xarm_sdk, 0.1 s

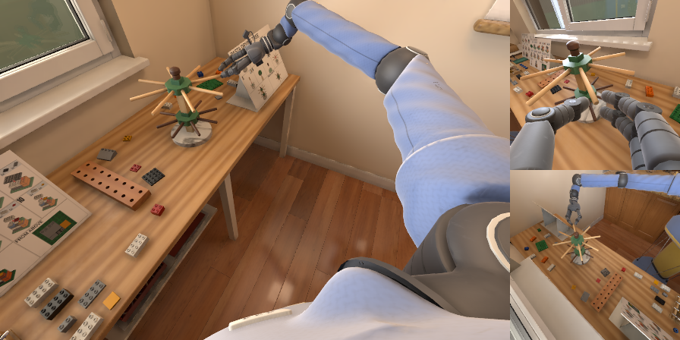R 995 -287 248, 16 88 -45, 95 -25 -16, 18, tips 0 -21 177, 15 20 178, -15 19 178. Base. Camera 128 -38 685, 59 -26 -76, -40 -91 0
arm.set_servo_cartesian([995.0, -286.9, 247.6, -160.0, -61.2, 57.4])
arm.set_gripper_position(100)
arm.move_thumb(0.0, -21.1, 176.6)
arm.move_index(15.2, 19.7, 178.1)
arm.move_middle(-15.2, 19.0, 178.0)
base.move(0.0, 0.0, 0.0)

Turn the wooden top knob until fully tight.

arm.set_servo_cartesian([997.0, -305.8, 268.1, -160.1, -61.2, 57.5])
arm.set_gripper_position(98)
arm.move_thumb(0.0, -21.0, 176.5)
arm.move_index(15.2, 19.3, 177.9)
arm.move_middle(-15.2, 18.8, 177.8)
